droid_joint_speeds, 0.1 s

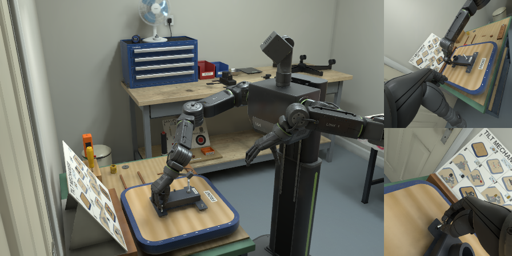R joints 83 8 -100 57 55 -58 68, 680 -21 118, 0 0 -100, 100 -8 0, 4, tips 12 31 104, 20 48 105, 6 48 105, -8 34 51, -18 34 46. L joints 126 79 -109 123 105 -63 0, 431 252 330, 0 0 -100, -71 70 0, 81, tips 13 10 103, 18 -89 104, 3 -90 105, -11 -90 102, -24 -88 86. Torso joints 729. Base. Camera 1275 1001 890, -55 -75 -36, -81 59 -1

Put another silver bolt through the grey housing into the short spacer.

[-0.01, 0.02, 0.00, 0.03, -0.02, 0.00, 0.02, 1.00, 0.000, 0.000, 0.000, 0.000, 0.000, 0.000, 0.000, 0.000, 0.000, 0.000, 0.000, 0.000, 0.000, 0.000, 0.000, 0.00, 0.00, 0.00, 0.00, 0.00, 0.00, 0.00, 0.00, 0.000, 0.000, 0.000, 0.000, 0.000, 0.000, 0.000, 0.000, 0.000, 0.000, 0.000, 0.000, 0.000, 0.000, 0.000, 0.000, 0.000, 0.000, 0.00]
